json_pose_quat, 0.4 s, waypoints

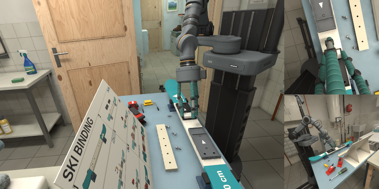R 481 115 82, 23 33 -92, 97 -8 21, 56. Base. Camera 960 476 471, -49 -75 -45, -81 58 -7
{"arm": {"position": [0.481, 0.115, 0.082], "rotation": [0.043, -0.708, -0.676, -0.200], "gripper": 0.056}, "base": [0.000, 0.000, 0.000]}

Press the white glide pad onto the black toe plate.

{"arm": {"position": [0.481, 0.115, 0.084], "rotation": [0.044, -0.708, -0.676, -0.199], "gripper": 0.046}}
